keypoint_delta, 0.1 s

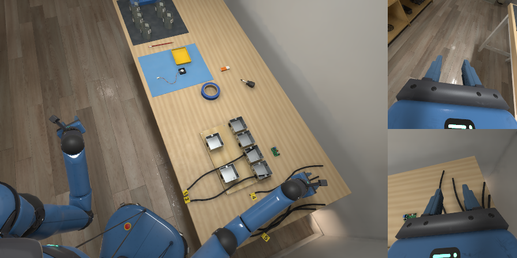R 589 925 177, 77 58 28, 34 0 -94, 48. L -507 886 421, -46 57 68, 83 0 56, 48. Base. Camera 1048, 6 91 41, 100 -6 0

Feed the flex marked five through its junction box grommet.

R522507502499499500499500500 L500500500 B500500500
